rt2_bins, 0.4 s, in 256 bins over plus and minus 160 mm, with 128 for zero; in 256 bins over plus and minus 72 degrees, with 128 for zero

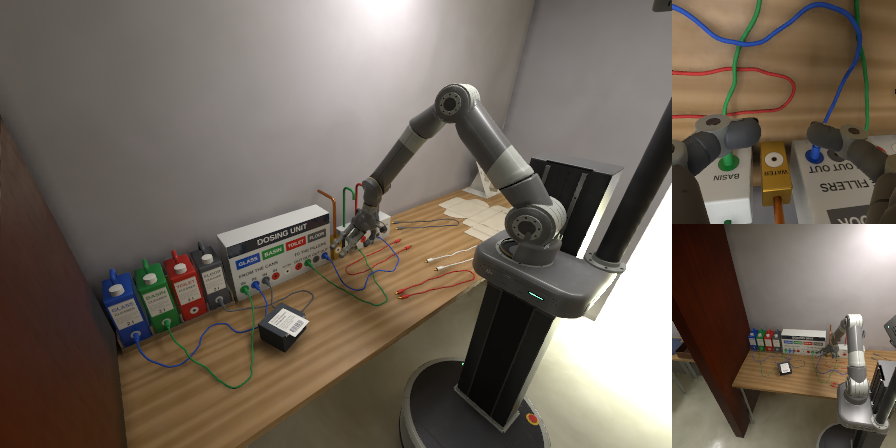R 213 -538 142, 15 -11 -98, 99 1 15, 38, tips 0 -32 158, 30 125 157, 0 30 160, -30 125 157. Base. Camera 918 267 841, -51 -71 -48, -81 59 -1

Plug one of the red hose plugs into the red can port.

0 128 128 128 128 128 128 192 128 128 128 128 128 128 128 128 128 128 128 128 116 128 128
